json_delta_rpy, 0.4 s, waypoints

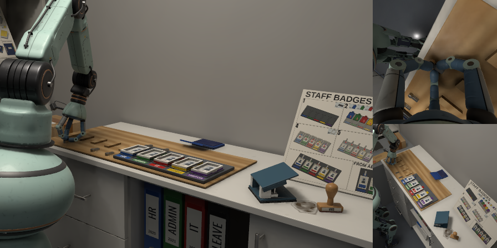R 314 278 20, -38 0 -92, 92 2 -38, 10, tips 0 -13 131, 12 5 132, -12 5 133. Base. Camera -708 -1054 477, 78 58 -23, 60 -80 2

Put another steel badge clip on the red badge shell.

{"arm": {"position": {"x": 3.8, "y": -14.3, "z": 30.9}, "grip": 0.00, "thumb": {"thumb_x": 0.0, "thumb_y": -0.2, "thumb_z": 0.1}, "index": {"index_x": -4.1, "index_y": -0.7, "index_z": -1.6}, "middle": {"middle_x": 4.8, "middle_y": -1.2, "middle_z": -3.1}}, "base": {"forward": 0.1, "left": -0.1, "turn_left": 0.0}}
